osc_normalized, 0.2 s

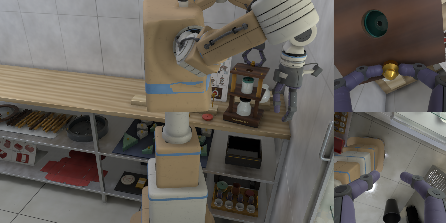R 265 -332 421, 0 0 -100, 3 -100 0, 33, tips 0 -25 146, 0 24 147. L 441 390 285, 0 0 -100, -67 74 0, 20, tips 0 19 130, 0 -18 130. Base. Camera -110 -1034 838, 6 87 -49, 100 -7 0

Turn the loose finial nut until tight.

[0.000, 0.000, 0.000, 0.000, 0.000, 0.000, 0.48, 0.000, 0.000, 0.000, 0.000, 0.000, 0.000, 0.000, 0.001, -0.002, -0.002, 0.000, -0.694, 0.91, 0.000, 0.000, 0.000, 0.000, 0.000, 0.000, 0.000, 0.000, 0.000]
